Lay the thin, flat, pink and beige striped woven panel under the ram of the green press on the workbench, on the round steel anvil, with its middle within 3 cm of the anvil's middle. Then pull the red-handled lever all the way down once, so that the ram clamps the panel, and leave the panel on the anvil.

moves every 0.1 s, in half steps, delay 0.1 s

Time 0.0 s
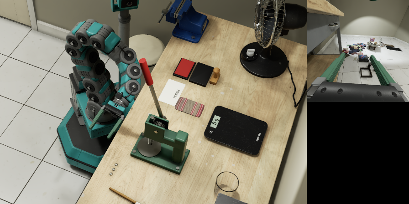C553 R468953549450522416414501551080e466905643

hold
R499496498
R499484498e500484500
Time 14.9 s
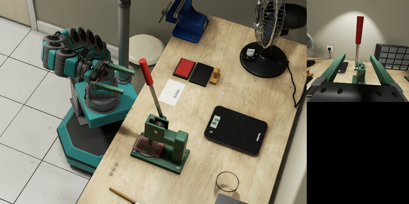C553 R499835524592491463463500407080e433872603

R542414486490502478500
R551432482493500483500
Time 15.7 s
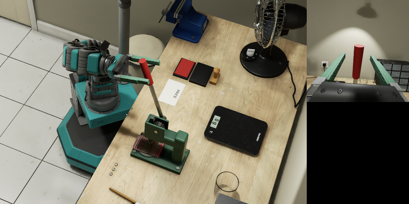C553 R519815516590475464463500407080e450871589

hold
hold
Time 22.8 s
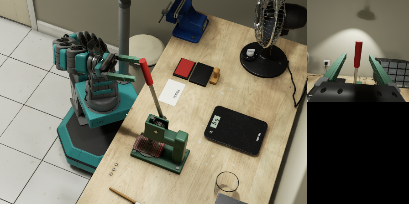C553 R505819522589473463462500407077e440871598

R439508526e457512516
R460508519
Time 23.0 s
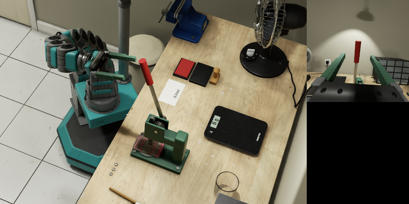C553 R497820525589473463462500408080e434871602

R474504511
R488502503
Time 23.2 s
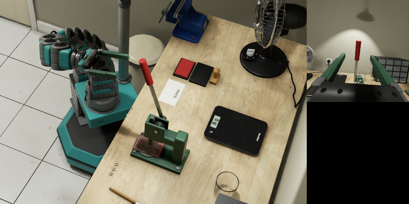C553 R492821528589473464462500407080e430873604

R496500500
hold
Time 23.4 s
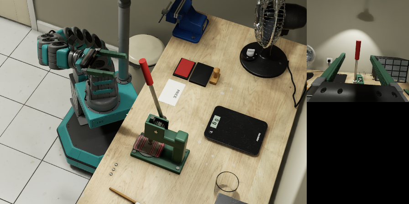C553 R491821528589474464462500407080e429873604

hold
hold
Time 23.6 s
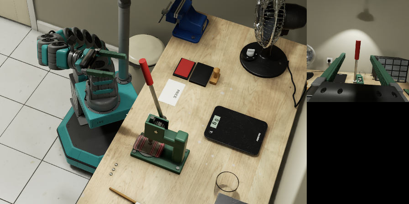C553 R491821528589474464462500407080e429873604

hold
hold
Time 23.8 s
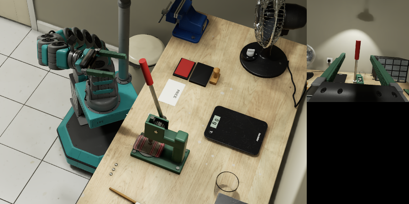C553 R491821528589474464462500407080e429873604

hold
hold
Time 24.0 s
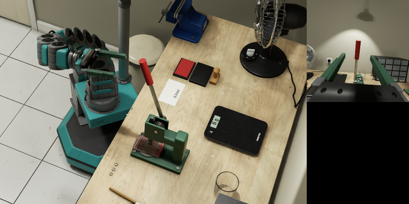C553 R491821528589474464462500407080e429873604

hold
hold
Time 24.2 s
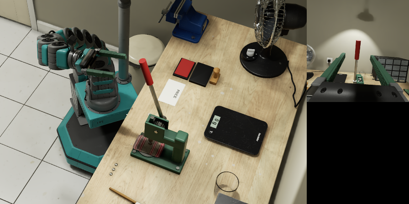C553 R491821528589474464462500407080e429873604

done
